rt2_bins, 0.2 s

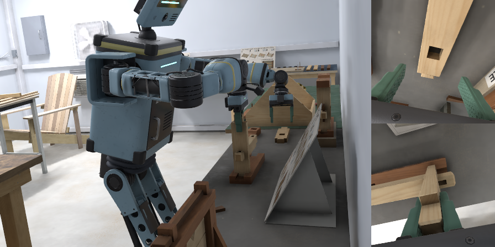R 413 -99 199, 1 1 -100, -2 -100 -1, 22. L 489 479 92, 2 -40 -91, 100 3 1, 82. Base. Camera 739 -1560 561, -33 92 -22, 94 32 -9

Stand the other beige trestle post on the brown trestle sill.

0 128 128 128 128 128 128 232 128 122 116 128 128 128 66 128 128 128
